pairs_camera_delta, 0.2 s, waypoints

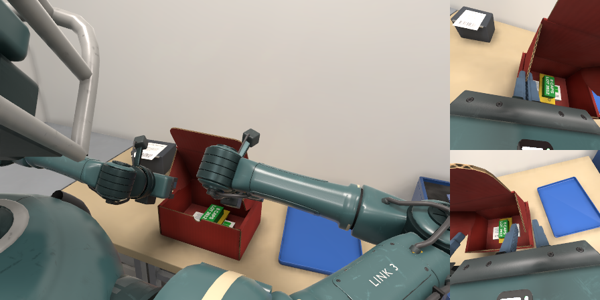R 43 89 694, 24 29 93, 94 16 -30, 30. L -136 84 794, 32 13 94, 92 17 -34, 2. Base. Camera 561, 2 -90 -44

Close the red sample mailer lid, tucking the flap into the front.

R: position x=+10 y=-1 z=-10 rotation rx=-2.4 ry=-7.2 rz=-5.0 grip=+35 | L: position x=+0 y=+2 z=+1 rotation rx=-0.9 ry=-0.4 rz=+0.2 grip=-2 | base forward=+0 left=+0 turn_left=+0.0
